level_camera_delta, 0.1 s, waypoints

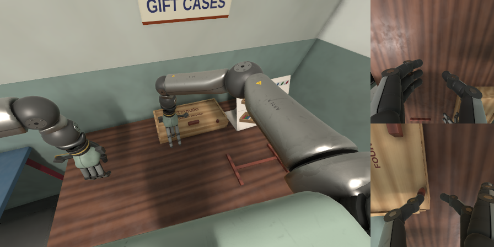R -78 614 454, -1 100 -1, 29 0 -96, 32, tips 0 -26 145, 23 97 134, 0 24 147, -23 98 133. L -331 526 213, 1 100 0, -21 0 98, 39, tips 0 30 145, 23 -28 147, 0 -27 147, -23 -28 146. Base. Head -12 50. Camera 1536, 0 77 64, 100 0 0

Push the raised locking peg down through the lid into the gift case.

R501501496500500500501t500500500i500506494m500500500r500504496 L500500500499500500501t500500500i500500500m500500500r500500500 B500500500 E503497
